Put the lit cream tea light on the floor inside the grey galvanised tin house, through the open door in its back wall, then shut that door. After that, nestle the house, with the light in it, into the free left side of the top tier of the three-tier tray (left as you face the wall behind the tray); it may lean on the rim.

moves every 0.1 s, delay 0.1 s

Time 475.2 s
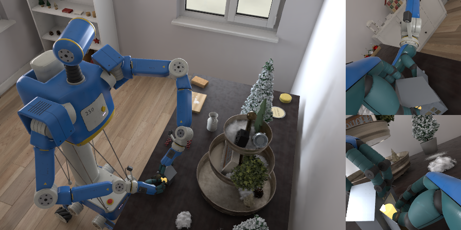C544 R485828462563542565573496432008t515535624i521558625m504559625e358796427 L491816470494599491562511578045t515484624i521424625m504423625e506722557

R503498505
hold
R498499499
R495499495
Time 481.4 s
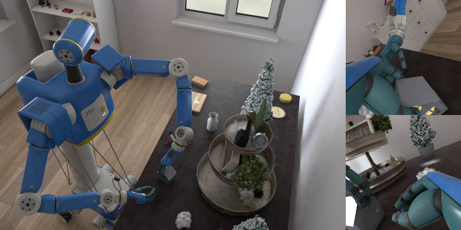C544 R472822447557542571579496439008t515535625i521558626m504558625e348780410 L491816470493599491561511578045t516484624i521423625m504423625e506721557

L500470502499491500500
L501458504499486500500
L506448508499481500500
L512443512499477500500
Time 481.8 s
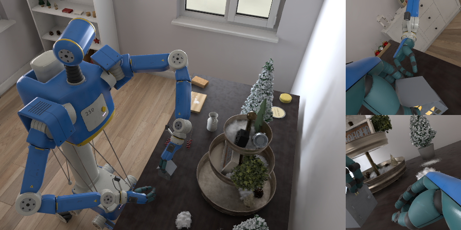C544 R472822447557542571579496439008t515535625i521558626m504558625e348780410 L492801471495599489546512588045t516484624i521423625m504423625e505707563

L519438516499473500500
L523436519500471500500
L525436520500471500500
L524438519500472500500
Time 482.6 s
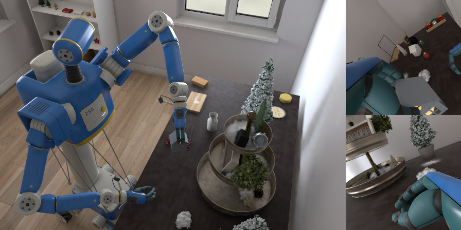C544 R472822447557542571579496439008t515535625i521558626m504558625e348780410 L507762482503599487485513598045t516484624i521423625m504423625e484667574

L506483506500493500500e488488502
L506482505500493500500t500485498e491492506
L506481506500492500500e493495509
L507482505501493500500e494496508
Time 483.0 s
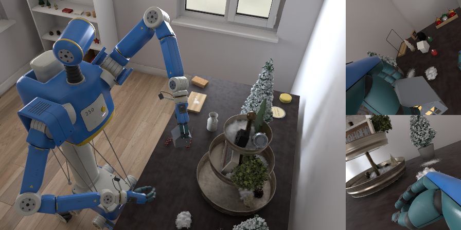C544 R472822447557542571579496439008t515535625i521558626m504558625e348780410 L510756484504599488475513596045t516484624i521423625m504423625e480663576

L505488504500495500500
hold
hold
L499499500
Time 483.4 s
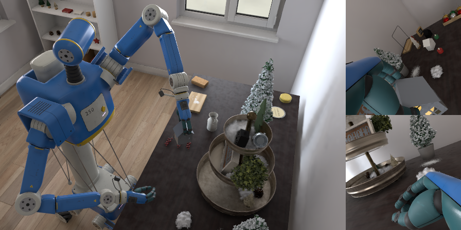C544 R472822447557542571579496439008t515535625i521558626m504558625e348780410 L512753485504599488471513595045t515484624i521423625m504423625e479662578

hold
hold
L500502498498500500500
L502506495496500499500
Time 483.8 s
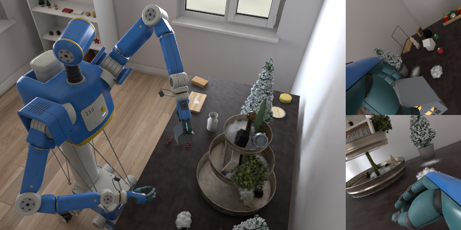C544 R472822447557542571579496439008t515535625i521558626m504558625e348780410 L512753484504599487471513595045t515484624i521423625m504423625e479662577

L505513490492500498500
L506517486489499498500
L503514490490498498500e515515496
L499506498494496497500e508510504
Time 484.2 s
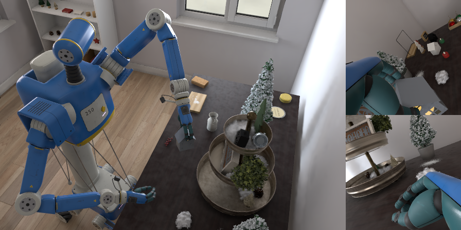C544 R472822447557542571579496439008t515535625i521558626m504558625e348780410 L514759479506597476471525592045t515484624i521423625m504423625e484667574

L495497508499495497500e498500508
L492491514502495497500e491493510
L490487515503495497500e489493514
L489487516504495498500e489496519
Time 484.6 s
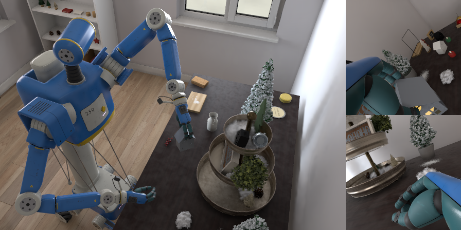C544 R472822447557542571579496439008t515535625i521558626m504558625e348780410 L512758483512596477465526590045t515484624i521423625m504423625e482665579

L489485517505495499500e488497521
L489484519505494499500e487496522
L491479520505492499500e485495522
L495472521505490499500e481494522
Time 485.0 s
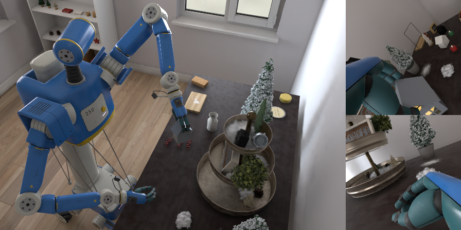C544 R472822447557542571579496439008t515535625i521558626m504558625e348780410 L509751490516597484458521588045t515484624i521423625m504423625e477664588

L507462518504486501500e482496520
L520453512502482503500e491503517
L531446506500479504500e502509512
L536444505499478505500e509512506
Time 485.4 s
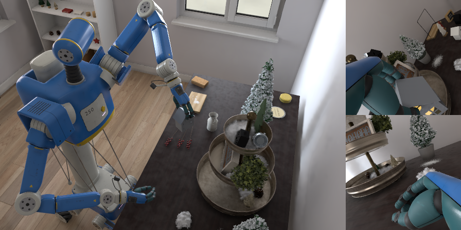C544 R472821447557542571579496439008t515535625i521558626m504558625e348780410 L515734496516598491438517576045t515484624i521423625m504423625e473665596

L538448504499478505500e512511498
L540453503498479504500e513507490
L541460501497480503500e511499482
L543466499496480503500
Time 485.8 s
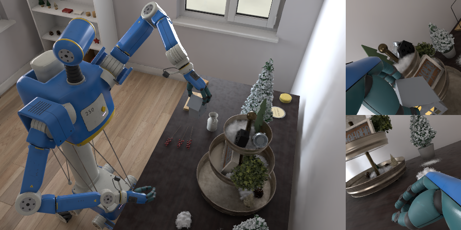C544 R472822447557542571579496439008t515535625i521558626m504558625e348780410 L532716496511599492417514554045t515484624i521423625m504423625e478668593

L545473497495481502500
L547479495494482502500
L549483494493483501500
L550487494493483501500e512499465
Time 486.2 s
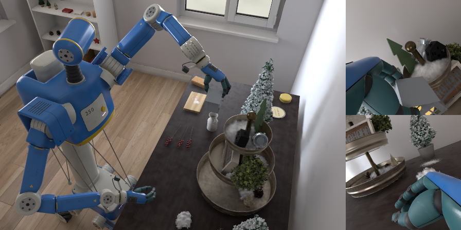C544 R472822447557542571579496439008t515535625i521558626m504558625e348780410 L551707494509599487406513531045t515484624i521423625m504423625e482666581

L549490494493484501500e512502463
L546491494493485501500e513505462
L537492495495487500500e512508468
L526493497496491500500e509507476
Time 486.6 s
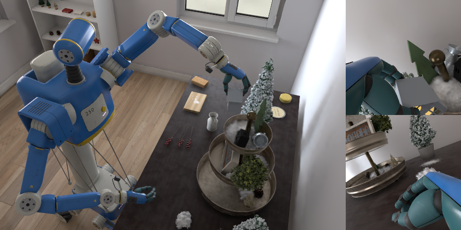C544 R472822447557542571579496439008t515535625i521558626m504558625e348780410 L569704490510598481401512509045t515484624i521423625m504423625e486668567

L514495498498495499500e506505486
L504497500499498499500e503502494
Le501500498
hold
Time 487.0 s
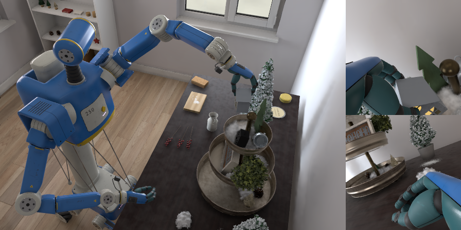C544 R472822447557542571579496439008t515535625i521558626m504558625e348780410 L573703490511597480401512505045t515484624i521423625m504423625e488669564

L499498501
hold
L501500499499500500500
L503502496497500500500
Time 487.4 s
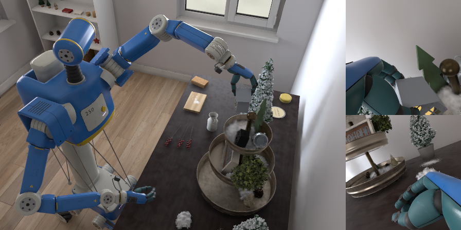C544 R472822447557542571579496439008t515535625i521558626m504558625e348780410 L573703489511597479401512505045t515484624i521423625m504423625e488669564

L507504491495500500500
L509507487494500500500
L510509485493500500500
L508511487494500500500
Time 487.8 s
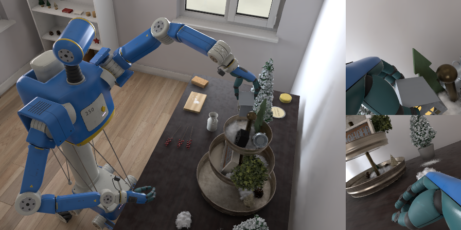C544 R472822447557542571579496439008t515535625i521558626m504558625e348780410 L577706484510595472401512504045t515484624i521423625m504423625e490672561

L504512491
L501513495
L499514499
L499514501
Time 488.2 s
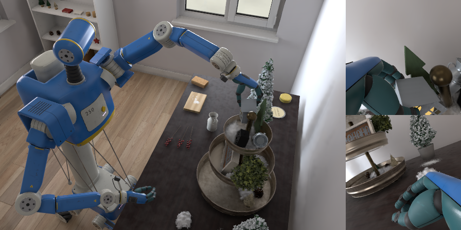C544 R472822447557542571579496439008t515535625i521558626m504558625e348780410 L578712481510595469401512504045t515484624i521423625m504423625e492675560

L499512501e501501498
L499510500502500500500
L498507498504500499500
L498505498504499500500
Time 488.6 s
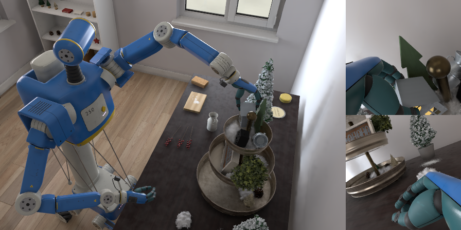C544 R472822447557542571579496439008t515535625i521558626m504558625e348780410 L578717481511595472401512504045t515484624i521423625m504423625e492675559

L499503499503500500500
L500501500502500500500
L499500501
hold
